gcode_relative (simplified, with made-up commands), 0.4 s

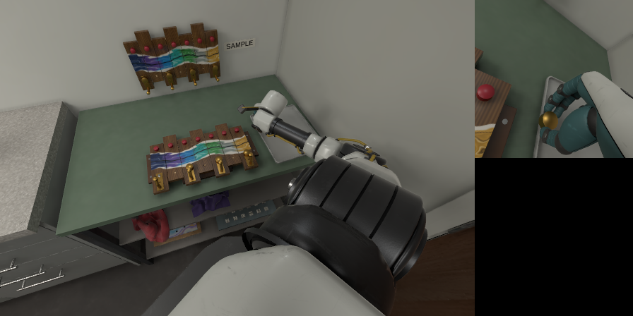R 404 -592 48, 0 0 -100, 75 -66 0, 20, tips 15 26 124, 24 61 126, 6 61 125, -10 42 56, -22 42 51. Base. Head -48 54. Camera 40 -61 685, 40 -43 -81, -74 -67 0

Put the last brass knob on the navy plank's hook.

G91 G1 X20.2 Y81.7 Z25.0 A0.2 B0.2 C15.3 S5.2
